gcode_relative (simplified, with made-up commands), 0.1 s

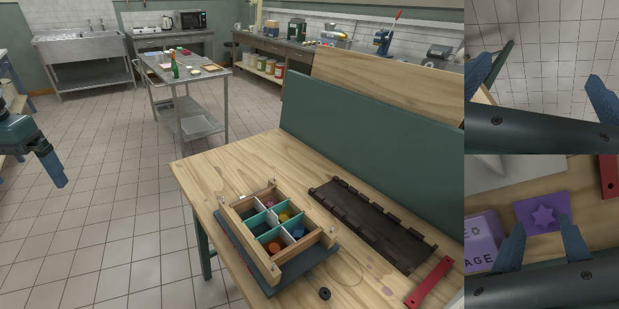R 366 -645 63, -9 16 -98, 88 48 0, 39. L 421 371 316, 1 0 -100, 0 100 0, 110. Base. Head 0 36. Camera 117 0 594, 81 0 -59, 0 -100 0

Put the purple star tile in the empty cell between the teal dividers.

T1 G91 G1 X-0.1 Y0.2 Z-8.4 A0.0 B-0.2 C0.0 S39.5
